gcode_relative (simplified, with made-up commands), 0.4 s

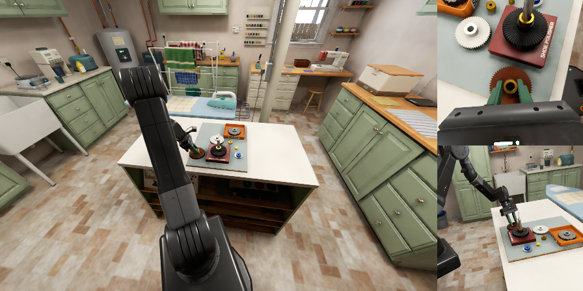R 565 -127 42, -4 -50 -87, -100 8 0, 31. Camera -89 -29 669, 70 -26 -67, -35 -94 0

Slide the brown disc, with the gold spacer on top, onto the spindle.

G91 G1 X-0.2 Y0.0 Z21.2 A0.0 B0.0 C0.0 S0.0
